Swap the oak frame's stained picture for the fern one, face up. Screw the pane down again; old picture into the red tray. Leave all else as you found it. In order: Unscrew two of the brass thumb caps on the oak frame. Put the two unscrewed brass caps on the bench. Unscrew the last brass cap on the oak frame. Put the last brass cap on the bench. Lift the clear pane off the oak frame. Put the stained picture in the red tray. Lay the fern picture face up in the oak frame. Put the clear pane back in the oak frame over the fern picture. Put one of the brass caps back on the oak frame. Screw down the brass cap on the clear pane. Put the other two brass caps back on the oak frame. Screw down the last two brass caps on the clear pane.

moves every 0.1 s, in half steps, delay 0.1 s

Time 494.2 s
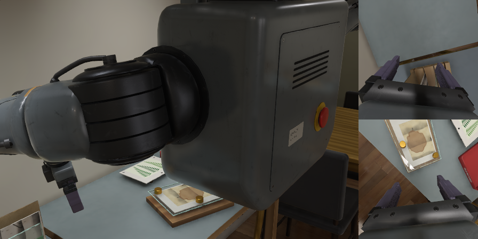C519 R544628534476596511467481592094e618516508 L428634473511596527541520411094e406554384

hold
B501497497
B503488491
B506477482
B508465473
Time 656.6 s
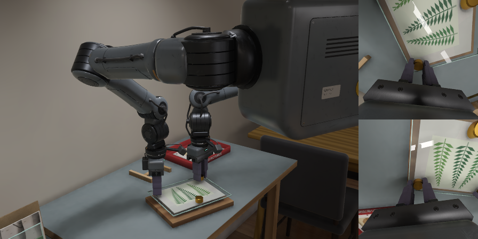C519 R517663555500600500427500431025e586570560 L480663532500600500493500400025e447546486

R500504500500566500500 L500504500500562500500
L500504500500522500500
hold
hold
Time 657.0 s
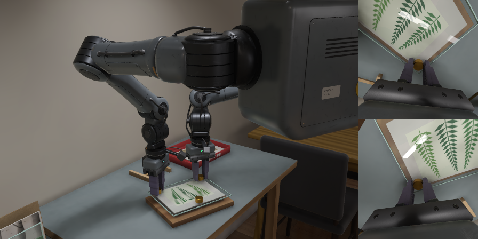C519 R518663555500600500407500464033e587573559 L480664532500600500456500410034e448543488

hold
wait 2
R500500500500454500500 L500500500500454500500
R500500500500408500500 L500500500500408500500
R500500500500392500500 L500500500500392500500
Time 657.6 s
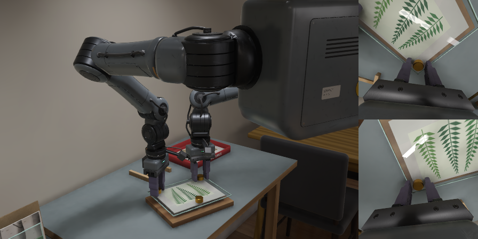C519 R518664555500600500413500452036e586572559 L480664532500600500469500405036e448544488

R500500500500390500500e491468509 L500500500500390500500
R500500500500390500500 L500500500500390500500
R500498500500392500500 L500500502500392500500
R500500500500392500500 L500500500500392500500
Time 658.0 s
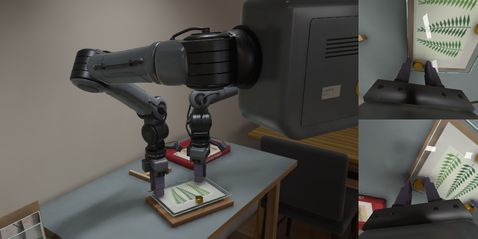C519 R517664555500600500477500403036e584566561 L480664532500600500550500413036e445551484

R500500502500392500500e489466505 L500500500500390500500
R500500500500390500500 L500500500500390500500
R500498500500390500500 L500500500500392500500
R500500498498392500500 L500500500500392500500
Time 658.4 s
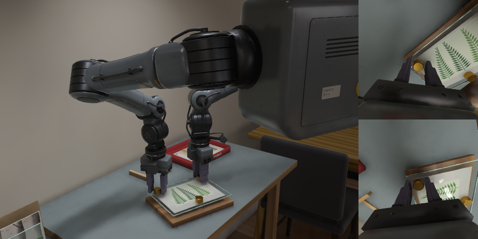C519 R517664555500600500556500417036e582559562 L480664532500600500598500479036e444556480

R500500500498392500500e482464498 L500500500500390500500e499518488
R500500500500390500500 L500500500500390500500
R500498500500390500500 L498500500500390500500
R500500500500392500500 L500500500498392500500
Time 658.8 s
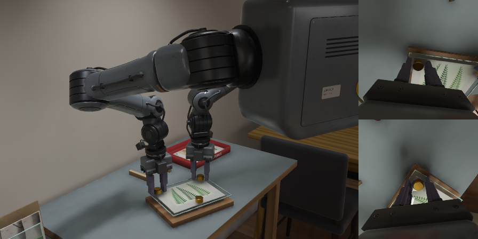C519 R517663555500600500599500487036e578552562 L480664532500600500581499558036e444561477

R500500500500392500500 L502500500498392500500
R500498502500390500500e489478495 L502500500500390500500
R500498500500390500500e496492498 L500500500500390500500
R500500500500392500500e502496500 L500500500500390500500
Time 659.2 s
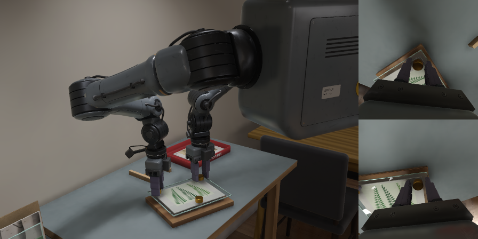C519 R518663555500600500576500565036e574546560 L480664532500600500512500599036e445566474

R500500500498392500500e502500502 L500500500500392500500e502504500
R500500500498390500500e500498500 L500500500500392500500e501496506
R500500500500390500500e500500500 L500498502500390500500
R500500500500392500500e500500500 L500498500500390500500e500498502
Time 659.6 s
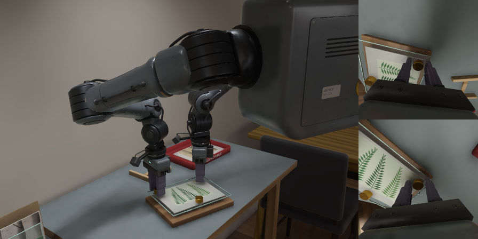C519 R518663555500600500503500600036e574546560 L480663532500600500434500575036e445568474

R500500500500392500500e500500500 L500500498500390500500
R500498502500390500500e500498500 L500500500500392500500e500496502
R500500500500390500500e504502502 L500500500500392500500
R500500500500392500500e498496498 L500498502500390500500e502508496
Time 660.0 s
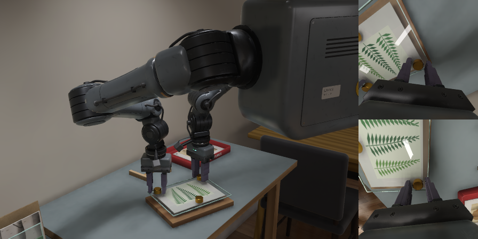C519 R518663555500600500428500570036e574545560 L480663532500600500400500502036e445568473

R500500500498398500500 L500500500500398498500
R500500500498436500500 L500500500500438500500
R500500500500478500500 L498502498500478500500
L502500500
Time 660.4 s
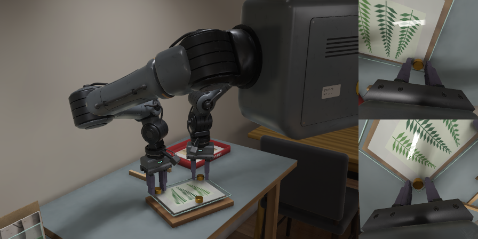C519 R517663555500600500400500508036e573543560 L480663532500600500421500438036e446570472

R500500500500500500464 L500500500500500500464
R500500500
hold
hold
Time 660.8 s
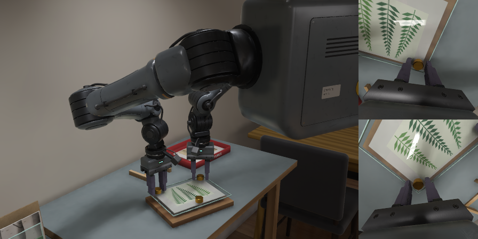C519 R518663555500600500400500506036e573543559 L480663532500600500423500437036e446571472

hold
hold
hold
hold
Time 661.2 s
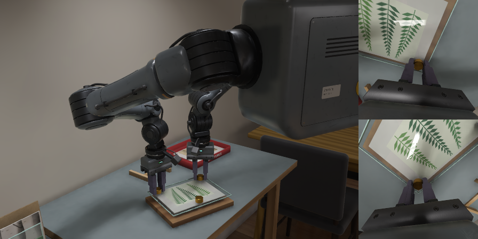C519 R518663555500600500400500507025e573543559 L480663532500600500423500437025e446571472

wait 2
R500500500500548500500 L500500500500546500500
R500500500500594500500 L500500500500592500500
R500500500500608500500 L500500500500608500500e495478511
R500500500500608500500 L500500500500610500500
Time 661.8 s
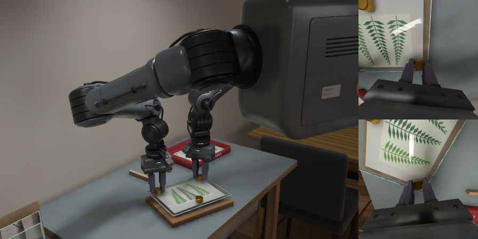C519 R518663555500600500413500550025e575546561 L480663532500600500403500476025e445569473

R500500500500608500500 L500500500500610500500
R500500500500610500500 L500500500500610500500
R498500500500610500500 L498500500500610500500e497476512
R498500500500610500500 L498500500500610500500
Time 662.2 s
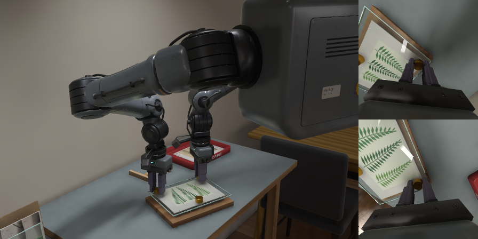C519 R518663555500600500479500598025e579554562 L480663532500600500418500557025e445565475

R498500500500608500500 L498500500500608500500
R498500500500608500500 L498500500500608500500e500476514
R498500500500610500500 L498500500500610500500
R498500502500610500500 L498500500500610500500
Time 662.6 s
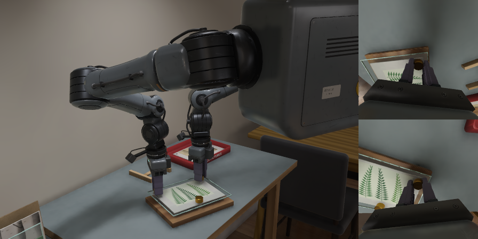C519 R518663555500600500558500581025e583561562 L480663532500600500487500599025e444560478

R498500502500610500500 L498500500500610500500
R498500502500608500500 L498500500500610500500e502474514
R500500502500608500500e504510498 L498500500502608500500
R500500502500610500500e500500500 L498500502502608500500
